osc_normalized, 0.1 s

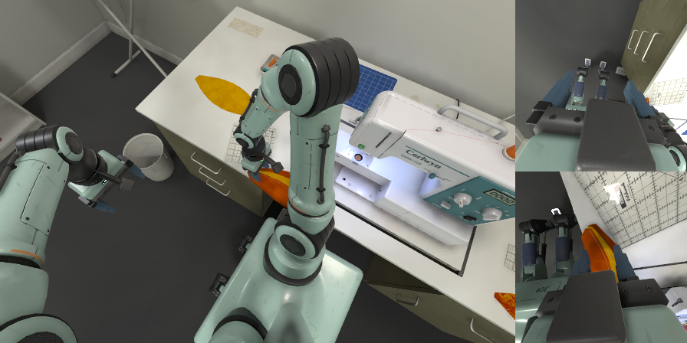R 138 -309 31, -17 0 -99, 1 -100 0, 46. L 363 -22 215, 0 0 -100, 0 -100 0, 94. Camera -14 -48 781, 20 -32 -93, -85 -53 0

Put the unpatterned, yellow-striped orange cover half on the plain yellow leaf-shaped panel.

[-0.007, -0.003, -0.007, 0.000, 0.000, 0.000, 0.15, 0.000, 0.000, 0.000, 0.000, 0.000, 0.000, -1.00]
